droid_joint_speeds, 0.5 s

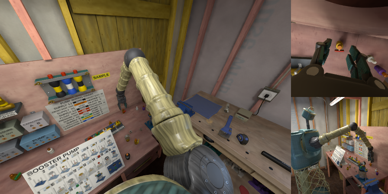R joints 117 25 -2 77 -15 -32 9, 845 -528 96, 10 -3 -99, -35 -94 -1, 56. Torso joints 757. Base. Head -49 35. Camera 108 -68 822, 53 -62 -58, -76 -65 0

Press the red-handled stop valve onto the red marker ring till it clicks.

[-0.04, 0.08, 0.10, -0.03, -0.17, -0.01, -0.38, 0.50, 0.000, 0.000, 0.000, 0.000, 0.00, 0.00]
